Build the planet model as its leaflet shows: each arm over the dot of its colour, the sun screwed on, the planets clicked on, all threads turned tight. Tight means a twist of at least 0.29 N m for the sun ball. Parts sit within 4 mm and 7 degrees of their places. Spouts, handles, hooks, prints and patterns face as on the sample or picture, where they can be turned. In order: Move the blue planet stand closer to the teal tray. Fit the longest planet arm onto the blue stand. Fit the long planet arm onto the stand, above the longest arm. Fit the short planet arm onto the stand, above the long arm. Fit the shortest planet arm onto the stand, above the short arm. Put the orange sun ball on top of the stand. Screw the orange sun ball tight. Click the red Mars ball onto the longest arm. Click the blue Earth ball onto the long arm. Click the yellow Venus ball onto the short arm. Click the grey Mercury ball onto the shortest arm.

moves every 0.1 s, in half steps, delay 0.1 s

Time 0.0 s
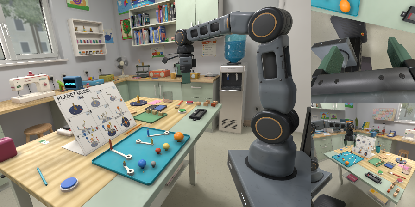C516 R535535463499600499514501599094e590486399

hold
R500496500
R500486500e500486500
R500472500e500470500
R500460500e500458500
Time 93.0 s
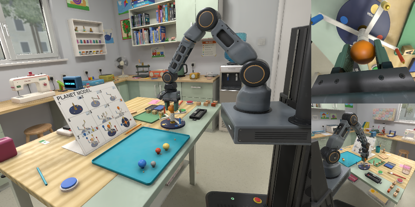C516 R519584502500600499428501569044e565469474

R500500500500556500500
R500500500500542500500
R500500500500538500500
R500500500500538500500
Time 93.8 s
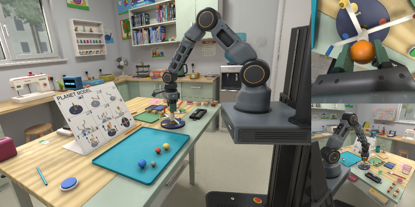C516 R519584502500600499503501600044e565469474

R500500500500614500500
R500500500500616500500
R500500500500616500500
R500500500500614500500
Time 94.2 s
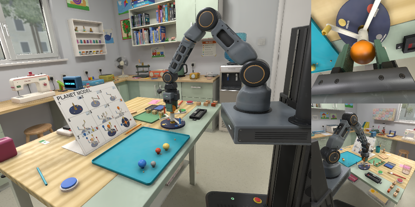C516 R519584502500600499569501573044e565469475

R500500500500614500500
R500500500500614500500
R498500500500614500500
R498502500500616500500
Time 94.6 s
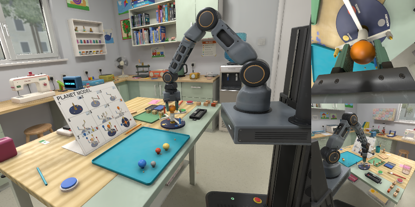C516 R519584502500600499599500489044e565468474

R498502500500616500500
R498502500500616500500
R500502500500614500500
R500502500500614500500
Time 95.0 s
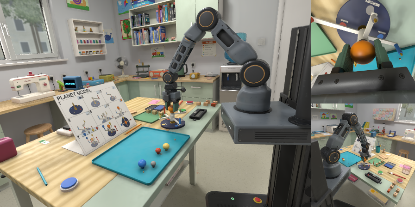C516 R519584502500600500567500426044e565468474

R500502500500616500510
R500502500500616500500
R500502500500606500500
R500502500500568500500
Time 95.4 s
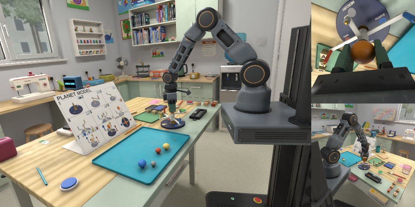C516 R519584502500600500491500400049e565468474

R500500500500520500500
R500498500500460500500
R500498500500412500500
R500500500500388500500
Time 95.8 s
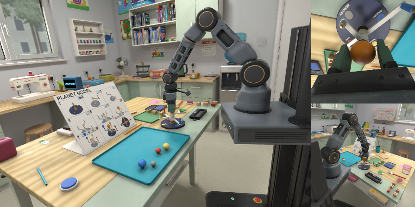C516 R519584502500600500491500400054e565469474

R500500500500384500500
R500500500500386500500
R500500500500386500500
R500500500500384500500
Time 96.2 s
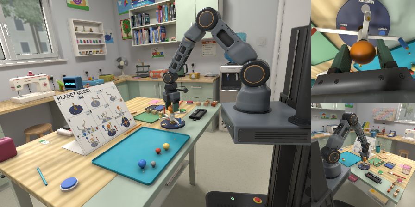C516 R519584502500600500567500426054e565468474

R500500500500384500500
R500500500500386500500
R500500500500386500500
R500500500500386500500
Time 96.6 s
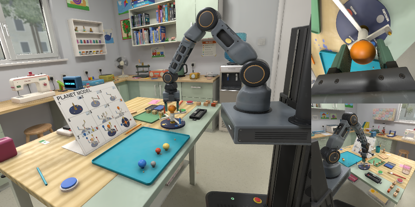C516 R519584502499600500600501500054e565468474

R500500500500386498500
R500500500500384498500
R500500500500384500500
R500500500500386500500
